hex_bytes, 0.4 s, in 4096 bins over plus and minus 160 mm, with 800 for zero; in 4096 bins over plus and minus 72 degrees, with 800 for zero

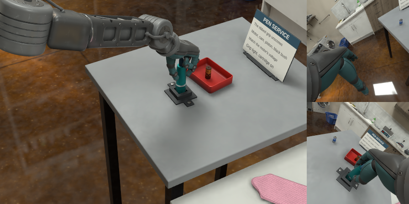R 71 837 1079, 3 100 2, 77 -3 64, 21, tips 15 28 124, 24 65 126, 6 64 125, -10 43 56. L -330 779 1404, 0 100 0, -71 0 -70, 96, tips 15 12 123, 21 -106 124, 4 -106 125, -13 -107 122. Camera 916, 0 66 75, 100 1 0

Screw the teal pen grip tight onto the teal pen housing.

8158058088047E7A70EFC8048158007F67F07FD8007F4801800800800800800800800800800000800800800800800800800800800800800800
